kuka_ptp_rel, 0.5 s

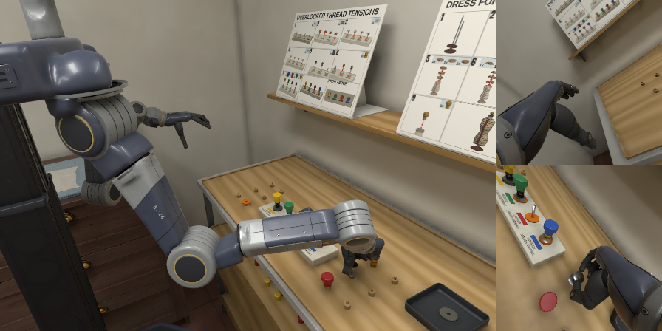R joints 41 33 -13 66 42 -81 -58, 534 -363 42, -2 8 -100, 87 50 3, 10, tips 18 29 107, 18 63 108, 7 45 63, -10 42 57, -22 42 51. L joints 22 -7 30 127 52 -72 -43, 399 350 202, 50 0 -87, -87 0 -50, 96, tips 15 12 123, 21 -106 124, 4 -106 125, -13 -107 122, -28 -104 102. Torso joints 587. Base. Camera 93 -819 589, 36 84 -41, 90 -43 -8

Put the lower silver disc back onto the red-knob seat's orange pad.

R: PTP_REL {A1 -2.61, A2 -2.98, A3 -3.82, A4 13.70, A5 -1.68, A6 -4.15, A7 12.27}
R: GRIP(0.0)
L: PTP_REL {A1 0.00, A2 -0.04, A3 0.00, A4 -0.03, A5 0.03, A6 0.05, A7 -0.04}
